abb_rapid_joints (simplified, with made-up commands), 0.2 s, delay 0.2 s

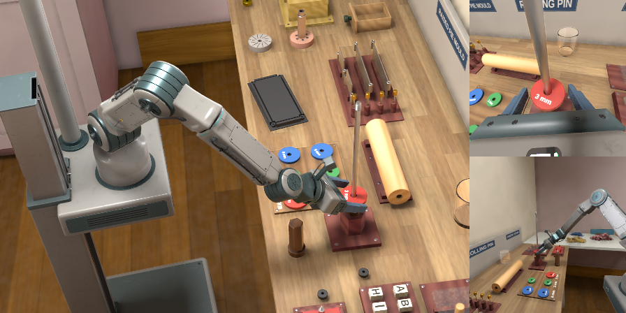R joints 63 39 26 105 78 30 52, 603 -310 135, 80 18 -57, 22 -98 -1, 79. Torso joints 573. Base. Camera 189 -1505 1520, 8 71 -70, 98 -19 -8
MoveAbsJ [63.1,39.4,25.6,104.6,78.4,30.2,52.5], v10, fine, tool0;
g_MoveTo 79.3;
Set_torso [572.9];
Set_base [0.0,0.0,0.0];

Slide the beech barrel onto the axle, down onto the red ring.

MoveAbsJ [63.1,39.1,25.6,104.7,78.3,30.2,52.6], v10, fine, tool0;
